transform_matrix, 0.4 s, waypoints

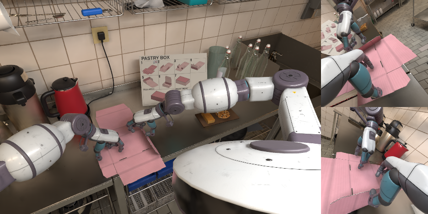R 706 -50 963, 10 13 -99, 58 80 16, 30, tips 24 25 138, 23 97 143, 8 54 93. L 683 116 925, 0 7 -100, -9 99 7, 51, tips 21 -11 153, 21 -109 154, 8 -54 93. Base. Camera 75 190 1700, 67 -37 -64, -46 -89 3
right matrix: -0.812 0.576 0.097 0.706 0.584 0.802 0.128 -0.050 -0.004 0.160 -0.987 0.963; gripper: 0.030; thumb: 0.024 0.025 0.138; index: 0.023 0.097 0.143; middle: 0.008 0.054 0.093
left matrix: -0.996 -0.086 0.005 0.683 -0.085 0.994 0.068 0.116 -0.011 0.067 -0.998 0.925; gripper: 0.051; thumb: 0.021 -0.011 0.153; index: 0.021 -0.109 0.154; middle: 0.008 -0.054 0.093
base: 0.000 0.000 0.000

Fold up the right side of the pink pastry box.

right matrix: -0.721 0.681 0.126 0.713 0.693 0.711 0.119 -0.040 -0.009 0.173 -0.985 0.951; gripper: 0.037; thumb: 0.021 0.019 0.142
left matrix: -0.996 -0.085 -0.003 0.683 -0.085 0.991 0.102 0.116 -0.005 0.102 -0.995 0.914; gripper: 0.053; thumb: 0.022 -0.010 0.153; index: 0.021 -0.113 0.154; middle: 0.009 -0.054 0.093
base: 0.000 0.000 -0.001
